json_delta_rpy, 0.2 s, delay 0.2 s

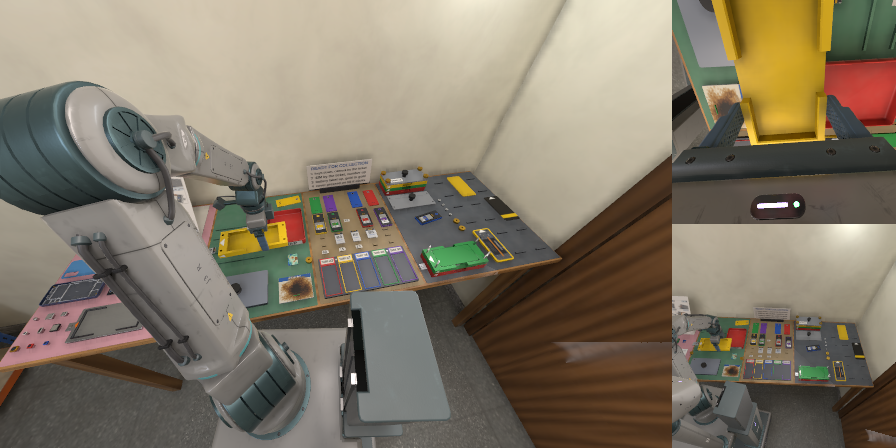R 139 -391 157, 1 0 -100, 22 -98 1, 91. Base. Head -91 47. Camera -78 71 704, -1 -68 -74, -100 2 0

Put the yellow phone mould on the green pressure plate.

{"arm": {"position": {"x": -14.0, "y": 21.2, "z": 0.2}, "grip": 0.75}}
